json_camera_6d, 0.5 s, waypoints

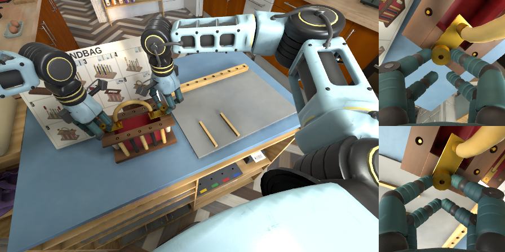R -72 -71 560, 0 59 81, -77 -52 38, 19, tips 18 -17 130, 19 18 131, -19 5 127, -19 -6 127. L -268 12 499, 0 59 81, 89 37 -27, 20, tips 18 17 131, 19 -20 131, -19 -13 130, -19 15 130. Base. Head -31 54. Camera 559, 0 -59 -81
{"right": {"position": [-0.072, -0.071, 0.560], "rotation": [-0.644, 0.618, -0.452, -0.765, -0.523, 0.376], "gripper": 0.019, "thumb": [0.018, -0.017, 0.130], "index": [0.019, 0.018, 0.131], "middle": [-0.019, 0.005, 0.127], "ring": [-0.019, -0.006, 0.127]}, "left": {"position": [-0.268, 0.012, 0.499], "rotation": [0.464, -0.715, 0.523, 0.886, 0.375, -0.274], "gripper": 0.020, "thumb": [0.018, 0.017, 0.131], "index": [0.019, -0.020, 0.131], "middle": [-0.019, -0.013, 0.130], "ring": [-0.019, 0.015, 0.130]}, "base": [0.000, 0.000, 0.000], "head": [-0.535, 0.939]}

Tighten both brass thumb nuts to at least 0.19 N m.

{"right": {"position": [-0.066, -0.057, 0.550], "rotation": [-0.986, -0.138, 0.097, 0.169, -0.799, 0.577], "gripper": 0.002, "thumb": [0.019, 0.005, 0.120], "index": [0.019, -0.016, 0.112], "middle": [-0.019, -0.015, 0.114], "ring": [-0.019, 0.014, 0.114]}, "left": {"position": [-0.278, -0.002, 0.509], "rotation": [0.994, 0.087, -0.059, -0.105, 0.801, -0.589], "gripper": 0.002, "thumb": [0.018, -0.005, 0.120], "index": [0.019, 0.014, 0.114], "middle": [-0.019, 0.015, 0.115], "ring": [-0.019, -0.013, 0.116]}, "base": [0.000, 0.000, 0.000], "head": [-0.536, 0.939]}
